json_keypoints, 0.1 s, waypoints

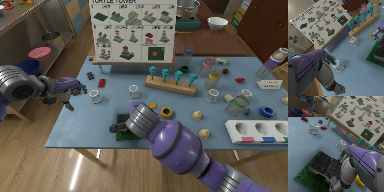R 416 37 815, 0 4 -100, 99 10 1, 36, tips 14 13 110, 15 82 111, 6 45 63, -10 43 56. L 472 269 888, 0 0 -100, -94 34 -1, 50, tips 15 -2 124, 15 -91 125, 6 -44 74, -10 -40 66. Base. Head 0 52. Camera 159 0 1313, 61 0 -79, 0 -100 0
{"right": {"points": [415.9, 31.4, 935.3, 388.2, 33.8, 815.3, 443.7, 39.5, 815.6], "thumb": [14.0, 12.9, 110.3], "index": [14.9, 82.5, 110.8], "middle": [6.5, 44.9, 62.5], "ring": [-10.0, 43.2, 55.5]}, "left": {"points": [471.5, 269.3, 1007.5, 438.9, 280.9, 887.4, 505.2, 257.3, 887.7], "thumb": [15.0, -2.1, 124.0], "index": [15.1, -91.0, 125.5], "middle": [6.2, -43.7, 74.0], "ring": [-10.0, -40.4, 65.7]}, "base": [0.0, 0.0, 0.000], "head": [0.001, 0.908]}

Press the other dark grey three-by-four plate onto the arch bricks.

{"right": {"points": [416.6, 33.5, 932.7, 395.8, 36.1, 812.8, 435.7, 40.2, 812.7], "thumb": [14.4, 29.7, 105.8], "index": [17.4, 63.3, 105.0], "ring": [-10.0, 43.3, 56.4]}, "left": {"points": [471.0, 269.5, 1007.0, 438.0, 280.9, 886.9, 504.8, 257.4, 887.2], "thumb": [15.0, -1.9, 124.0], "index": [15.1, -91.8, 125.4], "middle": [6.2, -43.7, 74.1], "ring": [-10.0, -40.8, 65.6]}, "base": [0.3, -0.2, 0.000], "head": [-0.001, 0.906]}
